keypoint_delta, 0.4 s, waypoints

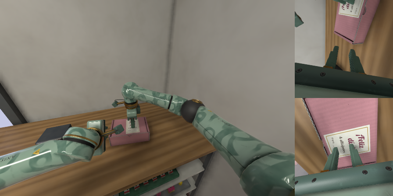R -84 386 444, 0 100 3, -18 -3 98, 28. L -189 332 323, -13 61 78, 10 79 -60, 28. Base. Camera 483, 0 44 90, 100 0 0

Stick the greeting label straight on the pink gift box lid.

R501519499500499498500500498 L479485499502513485500510495 B500500500
